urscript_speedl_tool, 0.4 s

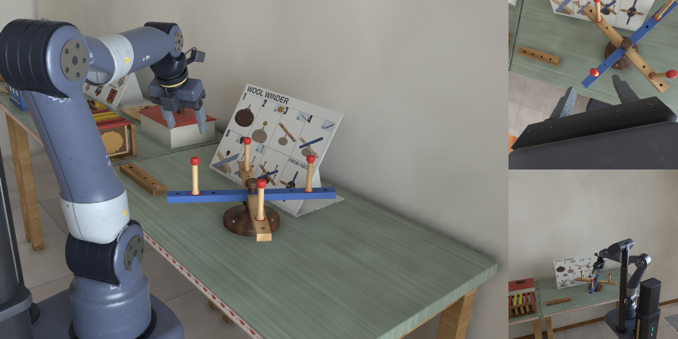R -145 346 1100, 15 90 41, 94 0 -35, 70. Base. Camera 625, 1 38 92, 100 -3 0

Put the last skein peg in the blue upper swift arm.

halt
